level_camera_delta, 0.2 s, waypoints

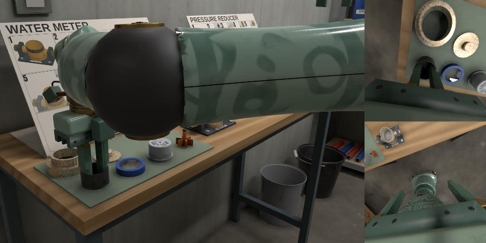R 338 1 788, 0 100 0, 75 0 67, 110. L -151 297 531, 0 100 1, 66 0 75, 20. Base. Camera 319, 1 35 94, 100 -2 0

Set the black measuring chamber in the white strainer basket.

L500500500500500500503 B500500500
